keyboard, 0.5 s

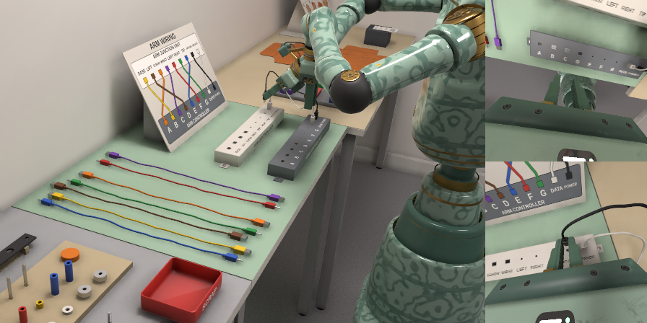R 127 631 1721, -65 72 26, 37 0 93, 11. L 221 549 1456, 1 100 0, 38 0 93, 23. Base. Camera 729, 3 45 89, 100 -7 0

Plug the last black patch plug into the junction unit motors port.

R> a1 f13 x11
